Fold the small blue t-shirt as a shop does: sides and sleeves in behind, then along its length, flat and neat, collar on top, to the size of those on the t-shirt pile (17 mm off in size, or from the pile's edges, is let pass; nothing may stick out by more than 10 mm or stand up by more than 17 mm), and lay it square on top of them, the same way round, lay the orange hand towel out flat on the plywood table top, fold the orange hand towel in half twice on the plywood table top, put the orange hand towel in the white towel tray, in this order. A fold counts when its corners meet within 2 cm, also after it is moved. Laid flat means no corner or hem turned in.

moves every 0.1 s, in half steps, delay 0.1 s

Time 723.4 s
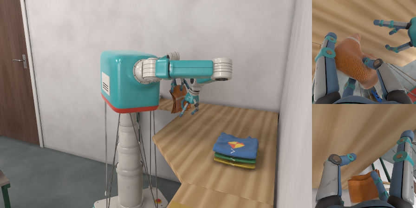C516 R549619616482593533422466552048t500469623i590500614m500531623r404500609e574545532 L540595649523594473561465429004t500504623i576500622m500487626r424500622e499563728

hold
hold
hold
hold
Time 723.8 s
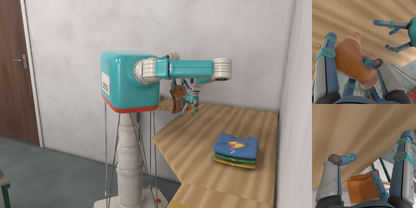C516 R549619616482593533422466552048t500469623i590500614m500531623r404500609e574545532 L540595649523594473561465429004t500504623i576500622m500487626r424500622e499563727

hold
hold
hold
hold
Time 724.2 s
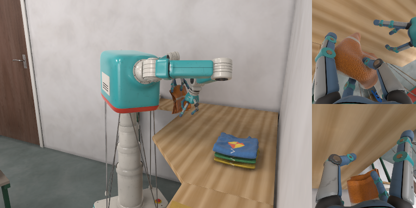C516 R549619616482593533422466552048t500469623i590500614m500531623r404500609e574545532 L540595649523594473561465429004t500504623i576500622m500487626r424500622e499563727

hold
hold
hold
L495496520500498500500
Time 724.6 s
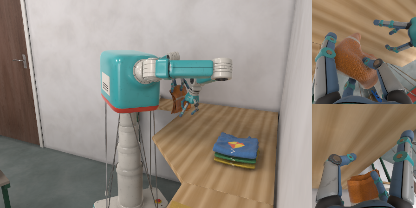C516 R549619616482593533422466552048t500469623i590500614m500531623r404500609e574545532 L540595649523594473561465429004t500504623i576500622m500487626r424500622e499563727

L490494541500494500500
L482492567500492500500
L477492583502492502500
L475492589502490502500
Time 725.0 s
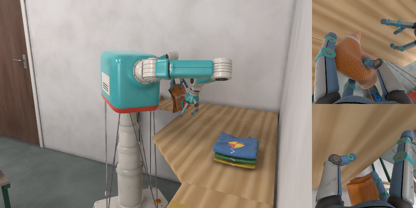C516 R549619616482593533422466552048t500469623i590500614m500531623r404500609e574545532 L538594660524594474564465431004t500504623i576500622m500487626r424500622e490562737

L475494587502490500500
L475496585502490500500
L475496583502490502500e421478544
L475496581500490502500e422478536
